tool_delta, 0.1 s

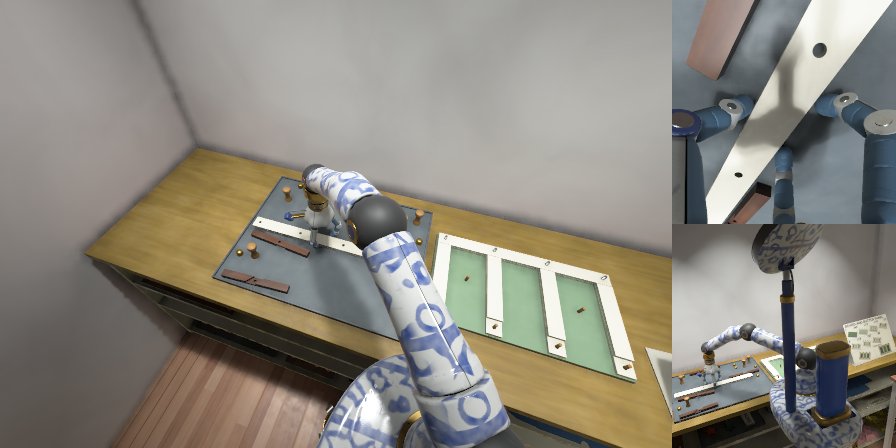R -51 748 558, 0 100 0, 33 0 95, 61, tips 0 -39 147, 34 20 146, -34 19 147. Base. Camera 772, 0 78 63, 100 0 0

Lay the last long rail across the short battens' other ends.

R500500501500500500480t500510500i490494500m510494500 B500500500
